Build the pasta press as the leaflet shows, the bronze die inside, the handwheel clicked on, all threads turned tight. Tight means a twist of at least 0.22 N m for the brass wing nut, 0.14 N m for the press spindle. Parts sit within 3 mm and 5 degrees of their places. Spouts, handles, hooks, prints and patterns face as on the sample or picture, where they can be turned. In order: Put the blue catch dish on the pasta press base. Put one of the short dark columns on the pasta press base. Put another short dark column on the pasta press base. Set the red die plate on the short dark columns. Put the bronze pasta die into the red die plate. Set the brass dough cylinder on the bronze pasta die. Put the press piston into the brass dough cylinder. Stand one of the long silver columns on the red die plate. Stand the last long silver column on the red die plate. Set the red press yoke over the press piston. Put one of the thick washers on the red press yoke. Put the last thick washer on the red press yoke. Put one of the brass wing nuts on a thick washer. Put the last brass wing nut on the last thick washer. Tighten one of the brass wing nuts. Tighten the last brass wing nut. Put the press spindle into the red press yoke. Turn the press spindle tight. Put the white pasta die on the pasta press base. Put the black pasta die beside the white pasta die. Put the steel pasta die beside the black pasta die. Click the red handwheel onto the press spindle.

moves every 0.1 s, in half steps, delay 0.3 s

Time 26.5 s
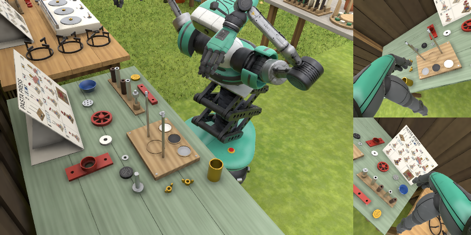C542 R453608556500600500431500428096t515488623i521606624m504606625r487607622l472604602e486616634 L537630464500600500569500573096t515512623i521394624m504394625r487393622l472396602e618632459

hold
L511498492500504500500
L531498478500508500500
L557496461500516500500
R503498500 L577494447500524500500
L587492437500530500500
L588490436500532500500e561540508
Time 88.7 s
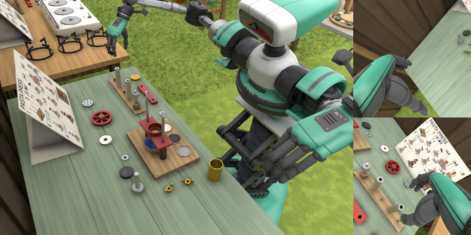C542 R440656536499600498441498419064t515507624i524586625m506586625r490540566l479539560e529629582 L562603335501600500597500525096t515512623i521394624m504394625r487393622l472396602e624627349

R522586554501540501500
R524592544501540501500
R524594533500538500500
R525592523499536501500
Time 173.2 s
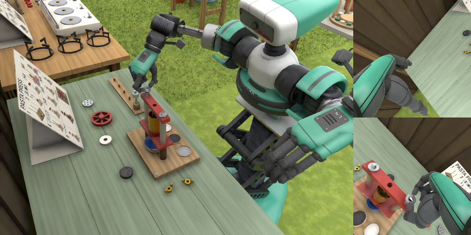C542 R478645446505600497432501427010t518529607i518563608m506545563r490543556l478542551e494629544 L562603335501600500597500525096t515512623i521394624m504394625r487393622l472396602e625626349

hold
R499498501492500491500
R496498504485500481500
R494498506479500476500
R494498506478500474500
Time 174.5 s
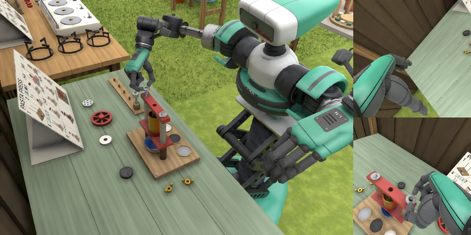C542 R477644446529593476432502427010t517529607i518564608m506545563r490543556l478542551e497633552 L562603335501600500597500525096t515512623i521394624m504394625r487393622l472396602e625626349

hold
R503500500
hold
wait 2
R500504500500500497500
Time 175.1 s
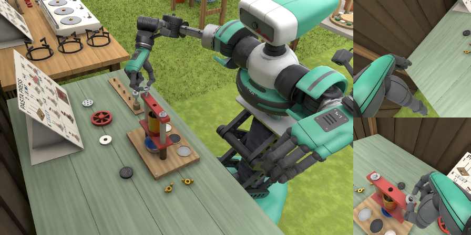C542 R477644446529592475432502427010t517529607i518564608m506545563r490543556l478542551e497633553 L562603335501600500597500525096t515512623i521394624m504394625r487393622l472396602e625626349

R500508500501500496500
R500508500
R500508500
R500508500
R501508501
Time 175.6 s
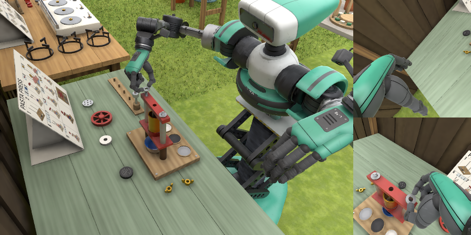C542 R478645446531592476432503427010t517529607i518564608m506545563r490543556l478542551e497633553 L562603335501600500597500525096t515512623i521394624m504394625r487393622l472396602e625626349

R501508501
R500508500
hold
hold
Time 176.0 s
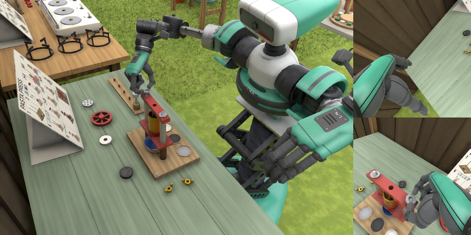C542 R478647446531592476432503427010t517529607i518564608m506545563r490543556l478542551e497634553 L562603335501600500597500525096t515512623i521394624m504394625r487393622l472396602e625626349

hold
hold
hold
hold
hold
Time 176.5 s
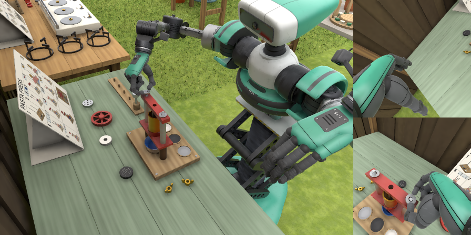C542 R477648446531592476432503427010t517529607i518564608m506545563r490543556l478542551e498634553 L562603335501600500597500525096t515512623i521394624m504394625r487393622l472396602e625626349

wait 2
R501504501
R501510501
R501514501
R500514500t500506497i502492496
R500510500500502500500t500502499i501497499
R501504501500504500500t500499500i500501500
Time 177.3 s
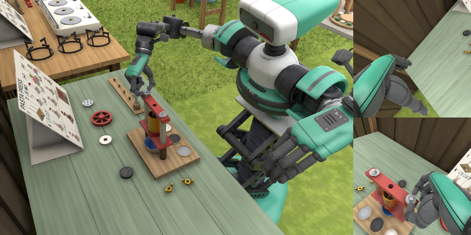C542 R477649446531592476432503427010t517529607i518564608m506545563r490543556l478542551e498634554 L562603335501600500597500525096t515512623i521394624m504394625r487393622l472396602e625626349

R501498501500504500500t500498500
Rt500497500i499502500
Rt499496500i499504500m500500501r500499501l500500501
R500500500t500495500i499506500m500499505r500498504l500498504
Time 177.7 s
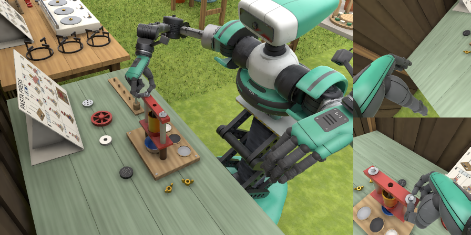C542 R477651446530592475431503428010t517529607i518564608m506545563r490543556l478542551e498635554 L562603335501600500597500525096t515512623i521394624m504394625r487393622l472396602e625626349

Rm500498507l500499503
Rm500498508r500499506l501498505
Rm500500506l500500503
R500488500m500501504r500500502l500500503
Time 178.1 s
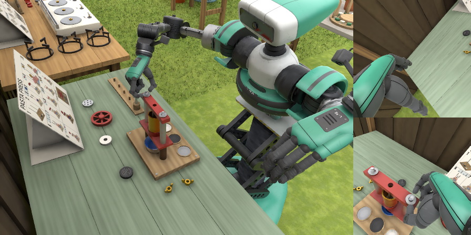C542 R477651446530592475431503428018t517524607i517569608m506544566r490542558l478541553e498635554 L562603335501600500597500525096t515512623i521394624m504394625r487393622l472396602e625626349

R500466500r500500502l500500502
R500448500r500500502
R501440501m500500501e493476487
R501454501r500500502l501500501e494478489
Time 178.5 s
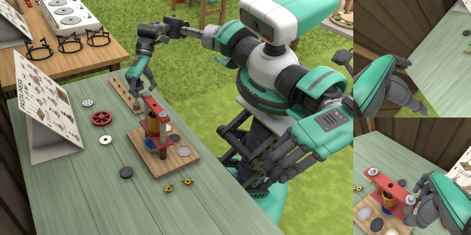C542 R477650446530592475431504428020t517522607i517571608m506543573r490541563l478540557e498635554 L562603335501600500597500525096t515512623i521394624m504394625r487393622l472396602e625626349

R500476500e497488494
Rr500499501e497500494
Rl500499501
R501500501
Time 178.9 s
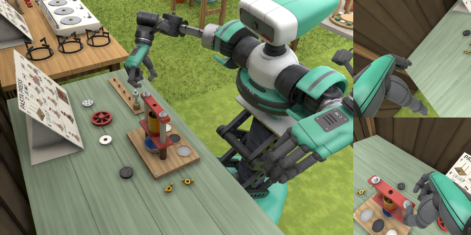C542 R478640447530592475431503428020t517522607i517571608m506544574r490541565l479540558e497631552 L562603335501600500597500525096t515512623i521394624m504394625r487393622l472396602e625626349

hold
Rt500498504i500504506m500500504
Rt501490513i501515515m499505523
Rt501477517i503527516m498524542
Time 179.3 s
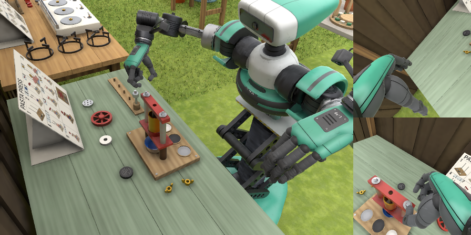C542 R477639446530592475431504428020t517522607i517571608m506544574r490540566l479539559e497631551 L562603335501600500597500525096t515512623i521394624m504394625r487393622l472396602e624626349

Rt499471512i504526510m499555544
Rt499476504i506518502m500556528
Rt498487499i505508499m502537508
Rm502516500
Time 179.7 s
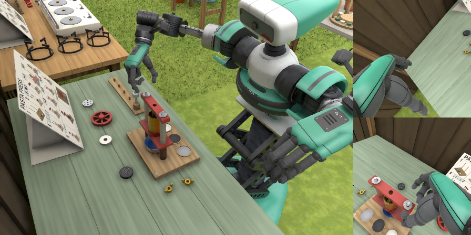C542 R478639446530592475431503428052t518507623i518593625m504555608r490540566l479539560e497631551 L562603335501600500597500525096t515512623i521394624m504394625r487393622l472396602e624626349

Rm501506499
R499498496500502500500t499502501i500497501m501497500
R490488482503508503500t499508501i500491501m500489500
R481480460504516504500t499512501i500488501m500488500
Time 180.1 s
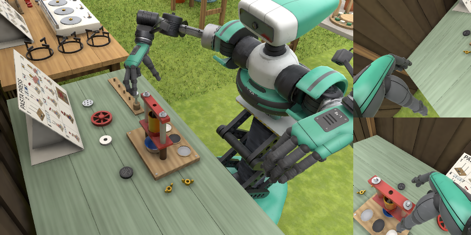C542 R478639446530592475431503428096t516488623i524605624m506604626r490540566l479539560e497631551 L562603335501600500597500525096t515512623i521394624m504394625r487393622l472396602e624626349

R472484432507526507500t500513501i500489500m500488500
R468500408508532509500i500490500m500488500
R474516394508536509500i500490500m500488500
R484532392508538509500t500502498i500489500m500488500
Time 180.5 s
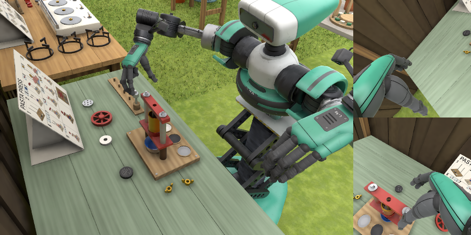C542 R475637441527593475425504433083t515496624i524594626m506594625r490540566l479539560e494630547 L562603335501600500597500525096t515512623i521394624m504394625r487393622l472396602e624626349

R499544397511538509500t500507499i500490500m500488500
R514554403511536509500t500510500i500489500m500495500e498486390
R530562408511536509500t500511500i500495500m500495500e507490393
R542570417510536507500t500511500i500495500e514496394
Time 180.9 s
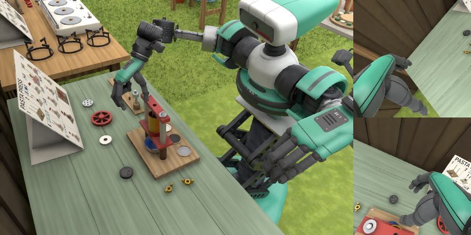C542 R469641421516596476411504454061t515505625i524582626m506579625r490540566l479539560e489627526 L562603335501600500597500525096t515512623i521394624m504394625r487393622l472396602e624626349

R552574427511538506500t500501499i500497499m500497499
R557578435513538504500t500506499i500494499m500495499r500500498l500501499
R564580445513536504500t500503500i500499500m500499500r500500501l501500500
R568582452511536503500t500505500i500499500m500499500r500501500
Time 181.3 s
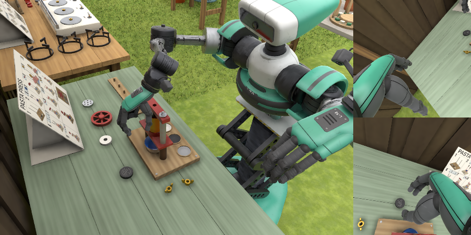C542 R475654403507598481403502478040t515518625i524573626m506573625r490540566l479539560e489625504 L562603335501600500597500525096t515512623i521394624m504394625r487393622l472396602e625626349

R568582461513536502500t500510498i500497499m500497499r500501498l500500498
R565586467513536502500t500501500i500502500m500502500r500500501l500500501e554530413
R557592472511536500500r500500501l500500501e557536421
R548594478511534497500e559542431
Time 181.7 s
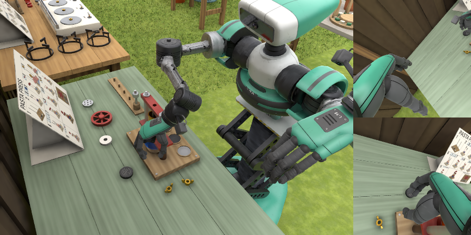C542 R487671392501599489400501504034t515521624i524570625m506571625r490540566l479539559e496629483 L562603335501600500597500525096t515512623i521394624m504394625r487393622l472396602e625626349

R533580488510528499500
R517560494507520499500t500499500
R504532499503510500500
hold
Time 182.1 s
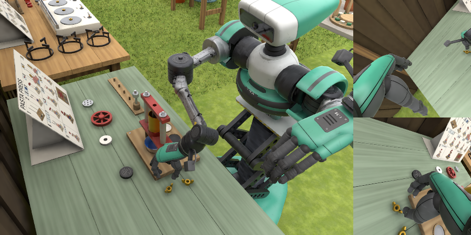C542 R498689387500600498404501528035t515522624i524572625m506572625r490540566l479539560e507636467 L562603335501600500597500525096t515512623i521394624m504394625r487393622l472396602e624626349

R500500500500500500500
hold
hold
R501520501500498500500t500504500i500495500m500496500
R500542503500496500500
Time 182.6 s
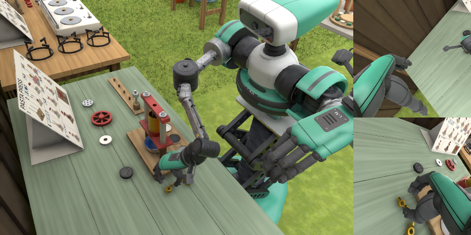C542 R499695387500600500406500534036t515522624i524572625m506572625r490541566l479539560e512641462 L562603335501600500597500525096t515512623i521394624m504394625r487393622l472396602e624626349

R500552503t500504500i500495500m500496500
R500540500t500503500i500495500m500496500
R503524500t500503500i500495500m500496500
Rt500503500i500495500m500496500
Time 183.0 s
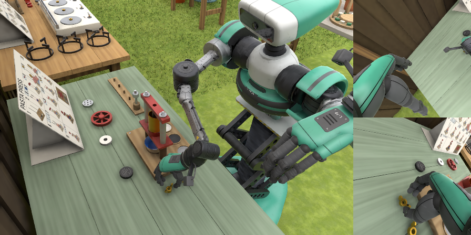C542 R500699387500600500406500533030t515524624i524569625m506570625r490541566l479539560e513643462 L562603335501600500597500525096t515512623i521394624m504394625r487393622l472396602e624626349

Rt500503500i500495500m500496500
Rt500503500i500495500m500496500
Rt500504500i500495500m500496500
Rm500496500
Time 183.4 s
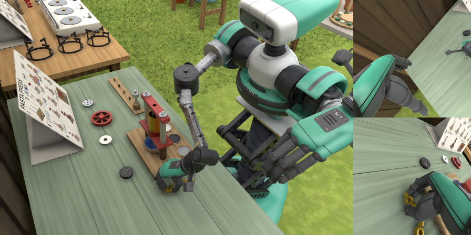C542 R500705387500600500406500533021t515528624i524563625m506565625r490541566l479539560e513646462 L562603335501600500597500525096t515512623i521394624m504394625r487393622l472396602e624626349

Rt500499500i500500499m500496500
Ri500500499m500496500
Rm500495500
Rt500504500i499498500m500499500
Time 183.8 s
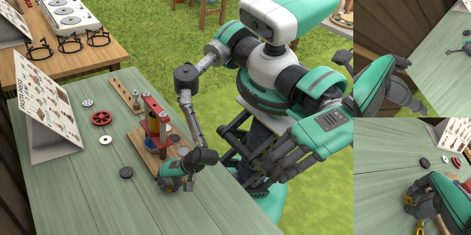C542 R500705387500600500406500533015t515530624i524559626m506560625r490541566l479539560e513646463 L562603335501600500597500525096t515512623i521394624m504394625r487393622l472396602e624626349

Rt500511498i499496499m500498499r500500498l500500498
Rm500499498r500500497l501500497
Rm500498498
R500486500500498500500t501510497i499494498m500495497r500500497l501500497
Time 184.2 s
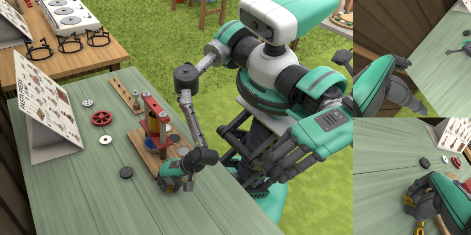C542 R500705387500600500406500533014t515528625i524559625m506557626r490541566l479539560e513646463 L562603335501600500597500525096t515512623i521394624m504394625r487393622l472396602e624626349

R500464500500494500500t501511497r500500497
R499436501500486500500t501512497i499493498m499494498l500500497e479462513
R497416503500476500500r500500497e469450522
R497404506499466499500l500500498e463446531
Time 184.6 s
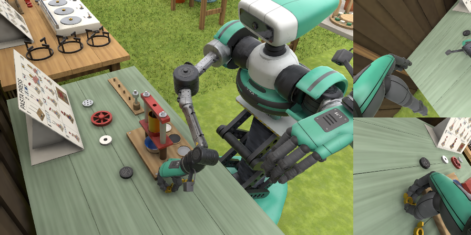C542 R500704387500600500405500532012t515531624i524559625m506558625r490540563l479539557e513645463 L562603335501600500597500525096t515512623i521394624m504394625r487393622l472396602e624626349

R497398508499462499500r499500497l500501498
R496394513500460500500
R494396514500460500500t501512496i498493498m500494497r500501498
R493396518501460499500t501514495i498492497m500493497l500501499e470448546
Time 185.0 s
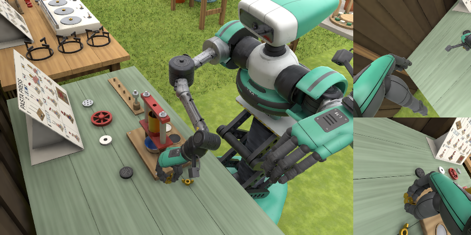C542 R499689387500600500402500517011t515532624i524558625m506557625r491540559l479539554e507637467 L562603335501600500597500525096t515512623i521394624m504394625r487393622l472396602e624627349

R490398524501460499500t502516495i498491497e471450551
R488400531500460500500t502516495m500492497r499501499l500501499e473454555
R486402537500460500500l500501499
R484404544500460500500t501511497i499493498m500495498r499501499
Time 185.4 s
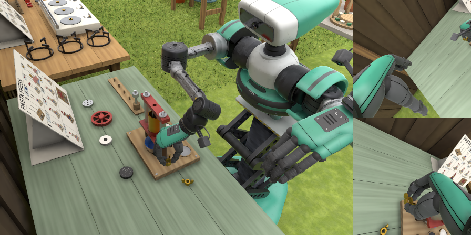C542 R498668390501600500401501489011t515532624i524558625m506557625r490541557l479540552e501627475 L562603335501600500597500525096t515512623i521394624m504394625r487393622l472396602e625626349

R481410549500460500500r500502499
R478414555500460500500
R475418561500458500500
R473426569501460499500e484484580
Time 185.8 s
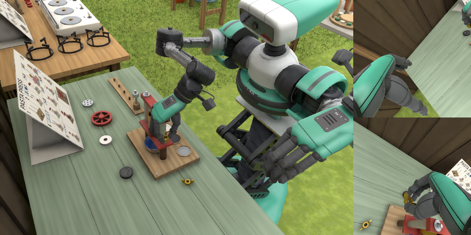C542 R496648397500600500408500462011t516532624i524558625m506557625r490542556l478542551e495619487 L562603335500600500597500525096t515512623i521394624m504394625r487393622l472396602e624626349

R471436576501460499500
R470446583500460500500t501512496
R467464589500460500500
R464488592500460500500
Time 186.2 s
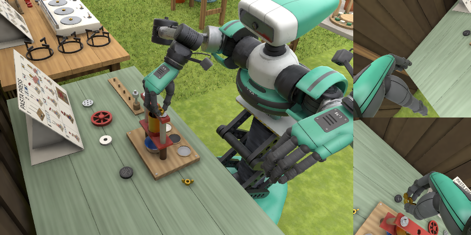C542 R491632409500600500422500437011t516532624i524558626m506557625r490543556l478542551e491615502 L562603335501600500597500525096t515512623i521394624m504394625r487393622l472396602e625626349

R462512593501460499500i498493497
R465536587501458499500t501514496i498492497m500494497
R470556580501458499500t500512496i498493497
R477564562500464500500t500511497m500495498
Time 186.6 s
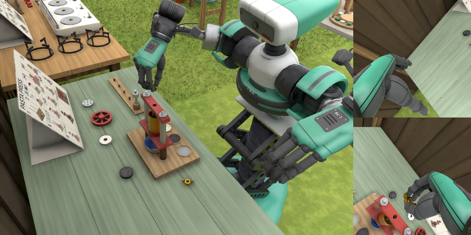C542 R485624427500600500442500418011t516532624i524558626m506557625r490543556l478542551e489618520 L562603335500600500597500525096t515512623i521394624m504394625r487393622l472396602e625626349

R486558542500472500500e515532558
R494542523500480500500i499494498e511516534
R497520508t501512497
R499504501
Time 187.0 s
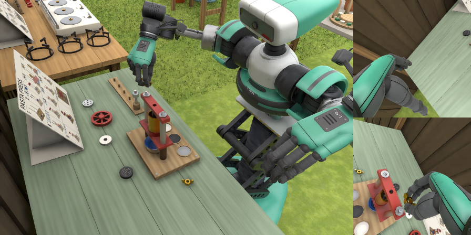C542 R478634443500600500467500406011t515531624i524558625m506557625r490543556l478542551e491629538 L562603335501600500597500525096t515512623i521394624m504394625r487393622l472396602e625626349

R500500500501500499500
hold
hold
R500506500
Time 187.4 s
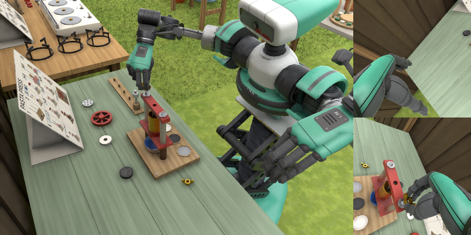C542 R477640446500600500476500403011t515531624i524558625m506557625r490543556l478542551e493631543 L562603335501600500597500525096t515512623i521394624m504394625r487393622l472396602e625626349

R501512501497500500500
R501514501
R500510500
R500508500
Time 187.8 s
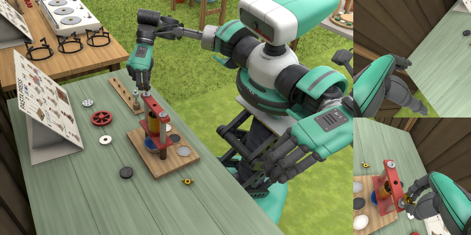C542 R477640446500600500476500403011t515531624i524558625m506557625r490543556l478542551e493631543 L562603335501600500597500525096t515512623i521394624m504394625r487393622l472396602e625626349

R500508500
hold
R500502500
hold
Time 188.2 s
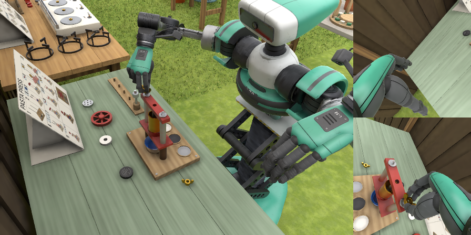C542 R478643446500600499476499403011t515531624i524558625m506557625r490543556l478542551e493632544 L562603335501600500597500525096t515512623i521394624m504394625r487393622l472396602e625626349

hold
Rt501513496m500494497
Rt501512497m500495497
R500500500500500497500
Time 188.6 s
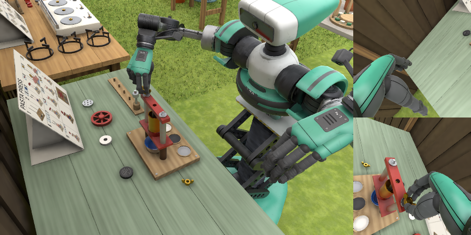C542 R477644446500600499476499403011t515531624i524558625m506557625r490543556l478542551e493633544 L562603335501600500597500525096t515512623i521394624m504394625r487393622l472396602e625626349

R500500500499524496500t501513496m500494497
R500500500500568497500t501512497m500495498
R501500501500602500500
R501500501500616500500t502513496i498494498m499494497
R500500500500618500500t503514496i498493498m499492497e482468442
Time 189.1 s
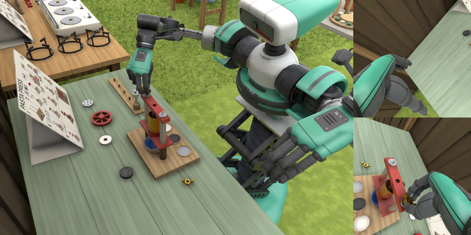C542 R477644446502600499471499404011t515531624i524557625m506557625r490543556l478542551e493633545 L562603335501600500597500525096t515512623i521394624m504394625r487393622l472396602e625626349

R500500500500618500500t503516495i498492497m499491496e481460423
R500500500500594503500t502508498i499496499m500496498e488456436
R500500500501554501500t499500500i501500500m501501500e496464462
Rt500499500i500501500m501502500
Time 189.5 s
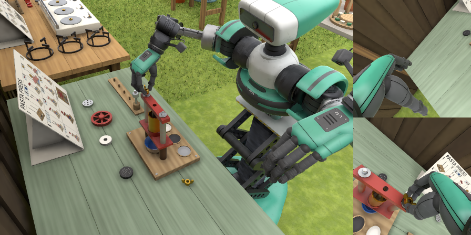C542 R477644446501600497414500450011t514532624i524558625m506558625r490543556l478542551e491628539 L562603335501600500597500525096t515512623i521394624m504394625r487393622l472396602e625626349

R501500501501504499500t501499500i500502500m500502500e503482500
Rt501499500i500503500m500502500e503486503
Rt501498500i500503500m500503500
R500500500t501495500i500508500m500507500r500498504l500499503
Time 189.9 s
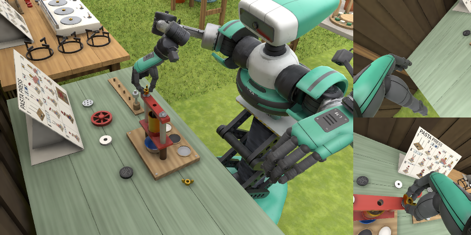C542 R477644446499600497400499492014t513530625i524558625m507559625r490543556l478542551e490622530 L562603335500600500597500525096t515512623i521394624m504394625r487393622l472396602e625626349

Rt501497500i500506500r500499503
Rr500498507l501498506
R500496500t500501500r500500504l500499504
R500478500i499500500r500500504l500500503e504480499
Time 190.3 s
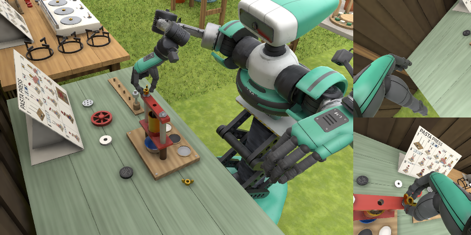C542 R477644446500600497400499492020t514528625i524562625m507563625r490543556l478541551e490620531 L562603335501600500597500525096t515512623i521394624m504394625r487393622l472396602e624627349

R501456496500498500500t500499500i499502500m500502500r500500502l500500502e507462496
R507440473500488500500t500495500i500506500m500505500r500500502e504458479
R516444445500476500500m500505500e502470456
R533462420500468500500r500499501l501500501e501474441
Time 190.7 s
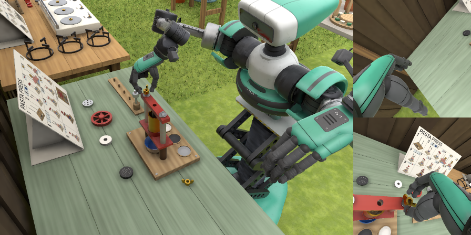C542 R477643446500600497400500492025t515526625i524567625m506567625r490542563l478540557e491619531 L562603335501600500597499525096t515512623i521394624m504394625r487393622l472396602e624626349

R549488407501466501500i500501500r500499501
R563510407501464501500
R570524414500464500500r500499501l500499501
R574536421500464500500
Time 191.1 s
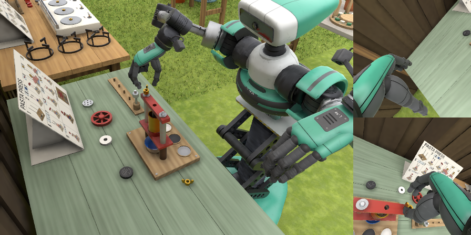C542 R480632437500600497402500478035t515522625i524572625m507572625r490541565l478540558e491612523 L562603335501600500597500525096t515512623i521394624m504394625r487393622l472396602e624627349

R576546429500464500500r500500501e502512448
R576558434500462500500e502516456
R571568441499464499500
R566576447499464499500
